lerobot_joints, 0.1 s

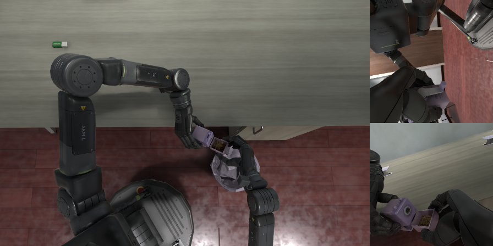R joints 64 13 -50 96 -112 61 -132, 490 135 877, -38 66 -65, 87 50 -1, 40, tips 15 20 124, 21 74 126, 4 75 126, -13 68 121, -27 70 109. L joints -35 134 11 101 12 65 -11, 443 214 861, 40 -68 -62, 86 51 0, 40, tips 15 -18 124, 21 -73 125, 4 -74 125, -13 -73 121, -28 -85 109. Torso joints 173. Camera 328 126 1782, 11 16 -98, 84 -54 0
{"right_j1.pos": 63.6, "right_j2.pos": 13.2, "right_j3.pos": -49.8, "right_j4.pos": 96.1, "right_j5.pos": -112.4, "right_j6.pos": 61.3, "right_j7.pos": -132.1, "right_grip.pos": 42, "right_thumb_x.pos": 15.4, "right_thumb_y.pos": 19.8, "right_thumb_z.pos": 124.4, "right_index_x.pos": 20.7, "right_index_y.pos": 74.5, "right_index_z.pos": 125.6, "right_middle_x.pos": 3.9, "right_middle_y.pos": 75.0, "right_middle_z.pos": 125.7, "right_ring_x.pos": -12.7, "right_ring_y.pos": 68.4, "right_ring_z.pos": 121.3, "right_little_x.pos": -27.4, "right_little_y.pos": 70.2, "right_little_z.pos": 109.1, "left_j1.pos": -34.7, "left_j2.pos": 133.7, "left_j3.pos": 11.5, "left_j4.pos": 100.8, "left_j5.pos": 11.7, "left_j6.pos": 65.0, "left_j7.pos": -11.0, "left_grip.pos": 42, "left_thumb_x.pos": 15.0, "left_thumb_y.pos": -18.4, "left_thumb_z.pos": 124.3, "left_index_x.pos": 21.1, "left_index_y.pos": -73.3, "left_index_z.pos": 125.1, "left_middle_x.pos": 4.4, "left_middle_y.pos": -73.5, "left_middle_z.pos": 125.3, "left_ring_x.pos": -12.5, "left_ring_y.pos": -73.3, "left_ring_z.pos": 121.4, "left_little_x.pos": -27.5, "left_little_y.pos": -84.7, "left_little_z.pos": 109.5, "t1.pos": 173.0}

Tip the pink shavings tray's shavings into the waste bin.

{"right_j1.pos": 64.1, "right_j2.pos": 15.3, "right_j3.pos": -48.0, "right_j4.pos": 93.9, "right_j5.pos": -107.6, "right_j6.pos": 61.8, "right_j7.pos": -136.7, "right_grip.pos": 27, "right_thumb_x.pos": 18.3, "right_thumb_y.pos": 51.5, "right_thumb_z.pos": 115.0, "right_index_x.pos": 20.3, "right_index_y.pos": 54.6, "right_index_z.pos": 121.3, "right_middle_x.pos": 4.2, "right_middle_y.pos": 63.3, "right_middle_z.pos": 122.5, "right_ring_x.pos": -12.6, "right_ring_y.pos": 68.2, "right_ring_z.pos": 121.2, "right_little_x.pos": -27.3, "right_little_y.pos": 70.0, "right_little_z.pos": 109.1, "left_j1.pos": -34.6, "left_j2.pos": 133.7, "left_j3.pos": 11.5, "left_j4.pos": 100.9, "left_j5.pos": 11.7, "left_j6.pos": 65.0, "left_j7.pos": -10.9, "left_grip.pos": 26, "left_thumb_x.pos": 16.6, "left_thumb_y.pos": -51.3, "left_thumb_z.pos": 114.3, "left_index_x.pos": 20.6, "left_index_y.pos": -55.0, "left_index_z.pos": 120.4, "left_middle_x.pos": 4.6, "left_middle_y.pos": -64.5, "left_middle_z.pos": 123.1, "left_ring_x.pos": -12.4, "left_ring_y.pos": -67.7, "left_ring_z.pos": 120.8, "left_little_x.pos": -27.5, "left_little_y.pos": -84.8, "left_little_z.pos": 109.4, "t1.pos": 173.1}
